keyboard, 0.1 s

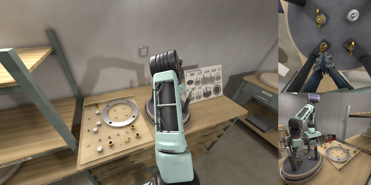R 300 573 598, 25 96 -12, -46 22 86, 0. Base. Camera 679, 0 61 79, 100 0 0

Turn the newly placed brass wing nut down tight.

> a6 s12
